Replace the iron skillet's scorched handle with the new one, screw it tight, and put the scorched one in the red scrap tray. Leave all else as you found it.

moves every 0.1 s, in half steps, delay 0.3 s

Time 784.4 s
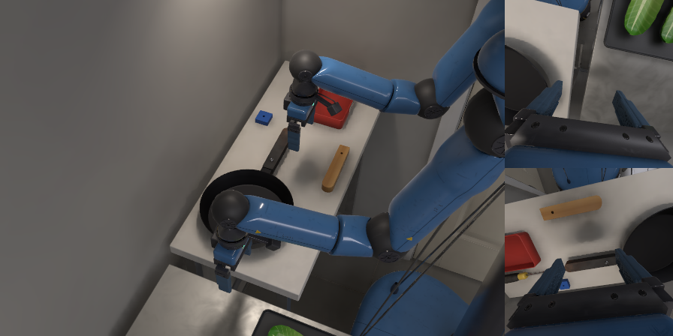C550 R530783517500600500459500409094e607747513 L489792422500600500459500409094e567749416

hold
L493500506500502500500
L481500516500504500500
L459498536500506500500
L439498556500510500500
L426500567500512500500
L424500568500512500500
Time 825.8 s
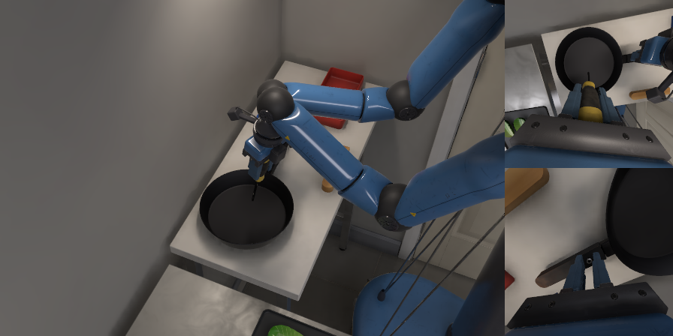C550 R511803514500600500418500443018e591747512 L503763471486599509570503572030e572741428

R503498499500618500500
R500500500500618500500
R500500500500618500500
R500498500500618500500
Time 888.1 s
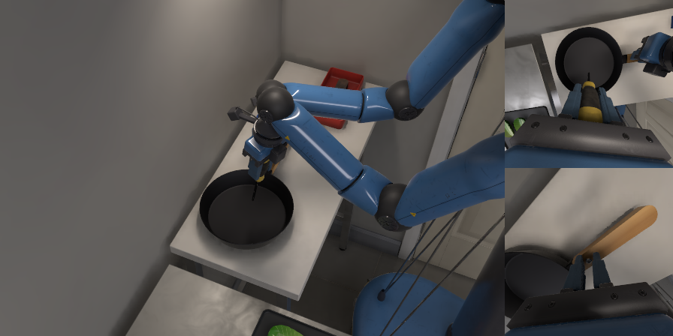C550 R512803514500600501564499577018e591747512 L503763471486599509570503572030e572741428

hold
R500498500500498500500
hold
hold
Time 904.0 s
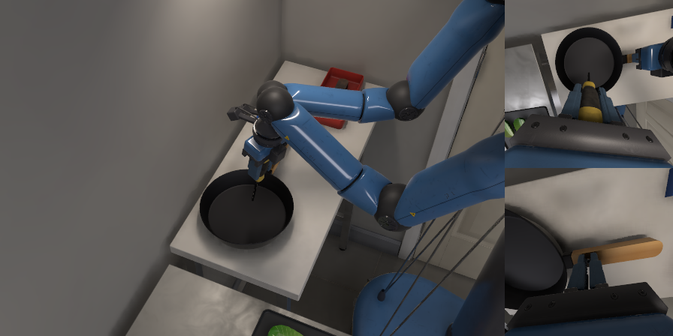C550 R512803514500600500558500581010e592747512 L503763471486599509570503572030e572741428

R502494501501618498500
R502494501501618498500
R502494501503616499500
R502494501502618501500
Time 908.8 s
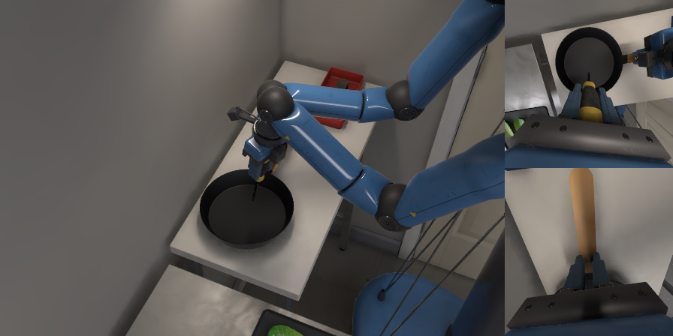C550 R512803514501600500599499489018e591747512 L503763471486599509570503572030e572741428

R500498500500382500500
R501500498500384500500
R500500500499392502489
R500500500499432502500
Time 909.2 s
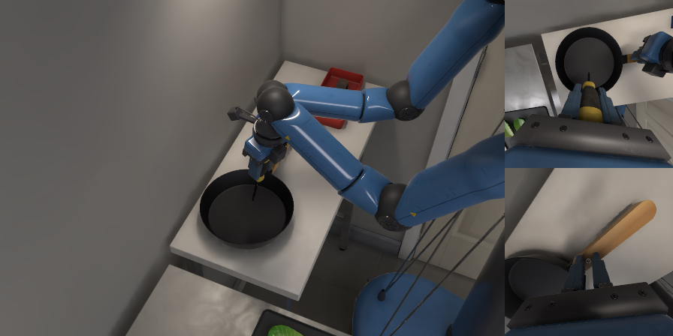C550 R512803514501600501570499571018e591747512 L503763471486599509570503572030e572741428

R502500501500476500500
hold
hold
hold
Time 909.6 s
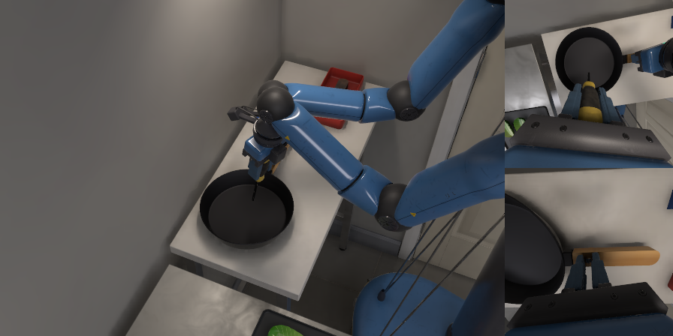C550 R512803514500600500525500597010e592747512 L503763471486599509570503572030e572741428

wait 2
R502498501500550500500
R502500501500600500500
R502500501500616500500
R502500501501616498500
R502500501501618498500
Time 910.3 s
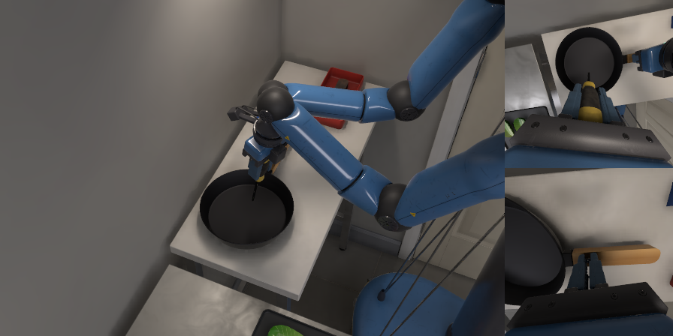C550 R512803514500600501549500587010e592747512 L503763471486599509570503572030e572741428

R502500501500618500500
R503500499500618500500
R503500499500618500500
R503500499501618498500
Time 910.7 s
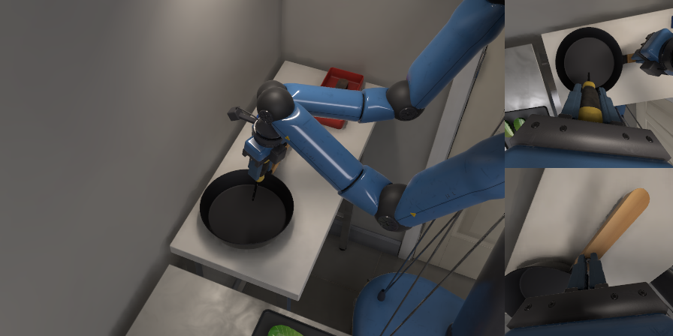C550 R512803514501600501599499517010e591747512 L503763471486599509570503572030e572741428

R503500499501618498500
R503500499500618500500
R503500499500618500500
R503500499500618500500
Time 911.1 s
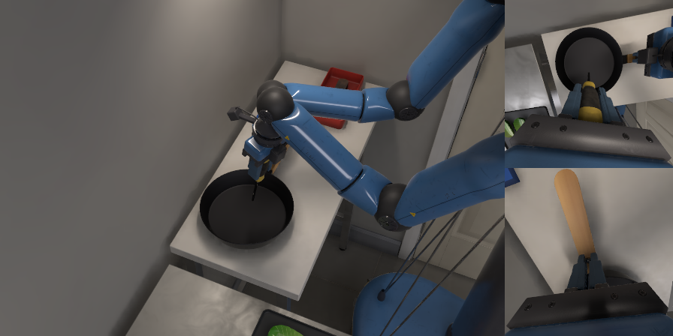C550 R512803514501600500574499433010e591747512 L503763471486599509570503572030e573741428

R503500499500618500500
R503500499500616500500
R503500499499616497500
R503500499499618497500
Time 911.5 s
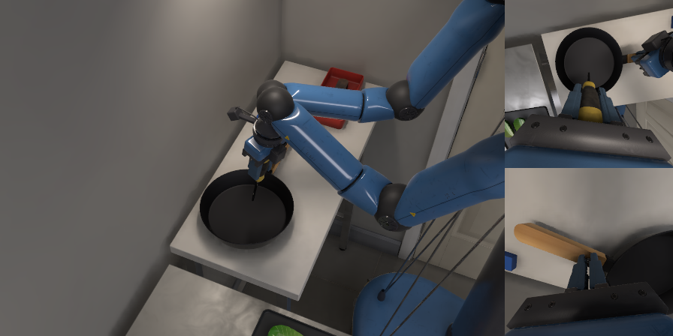C550 R512803514500600500494500400010e591747512 L503763471486599509570503572030e573741428

R503500499500618500500
R503500499500618500500
R503500499500618500500
R503500499500618500500
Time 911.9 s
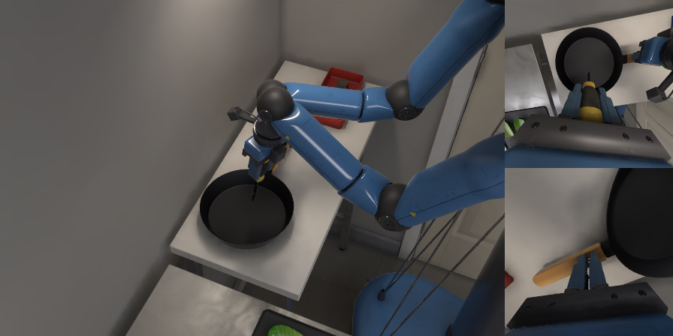C550 R512803514501600499418500442010e591747512 L503763471486599509570503572030e572741428

R503500499501618498500
R503500499501618498500
R502500501500618500500
R502500501500618500500
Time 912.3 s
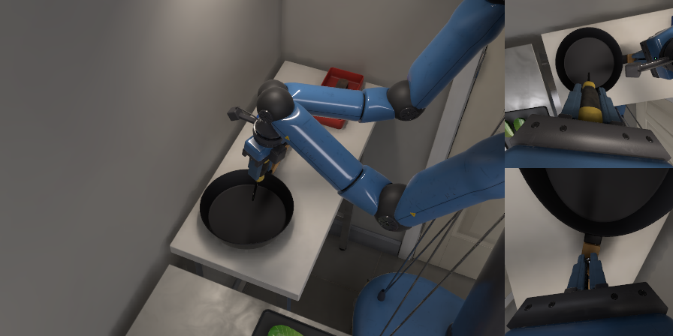C550 R512803514500600499404500528010e592747512 L503763471486599509570503572030e572741428

R502500501500610500508
R503500499500568500500
hold
hold
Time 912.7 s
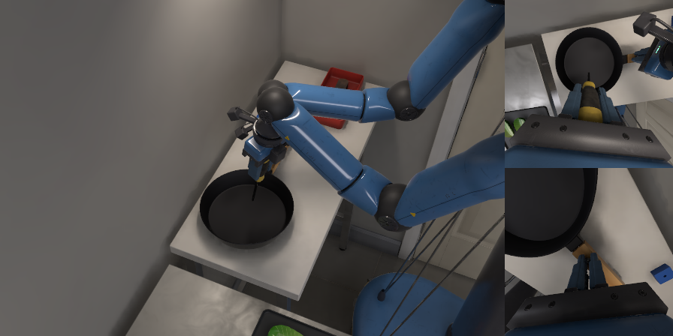C550 R512803514500600500461500592010e592747512 L503763471486599509570503572030e573741428

R500498500500492500500
R498498499500450500500
R498500499500406500500
R500500500500386500500
